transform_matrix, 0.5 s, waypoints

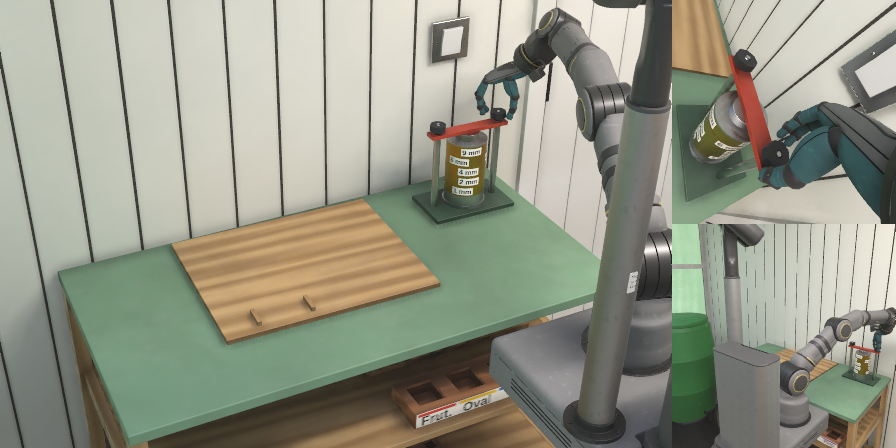R 636 -107 196, 0 -1 -100, 82 58 -1, 41, tips 13 13 105, 18 67 106, 3 66 106. Base. Camera -918 964 1096, 77 -36 -53, -42 -91 -1
matrix: -0.579 0.815 0.000 0.636 0.815 0.579 -0.010 -0.107 -0.008 -0.006 -1.000 0.196; gripper: 0.041; thumb: 0.013 0.013 0.105; index: 0.018 0.067 0.106; middle: 0.003 0.066 0.106
base: 0.000 0.000 0.000

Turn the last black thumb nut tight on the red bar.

matrix: -0.680 0.733 0.001 0.634 0.733 0.680 0.006 -0.109 0.004 0.004 -1.000 0.195; gripper: 0.039; thumb: 0.013 0.015 0.105; index: 0.017 0.066 0.106; middle: 0.004 0.065 0.106
